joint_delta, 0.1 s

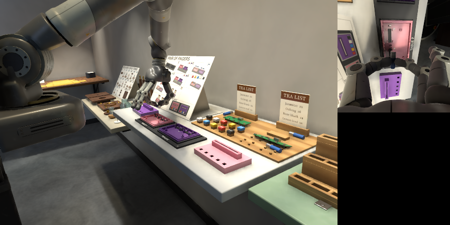R joints 27 57 61 99 -73 84 -139, 554 133 63, -20 -5 -98, -95 26 18, 6, tips 0 -17 158, 30 98 175, 0 12 160, -30 98 175. Torso joints 783. Base. Camera -45 -681 327, 61 74 -29, 76 -65 -7

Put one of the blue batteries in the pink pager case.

R489523493502477484492494t500505496i500500500m500491496r500500500 B500500500
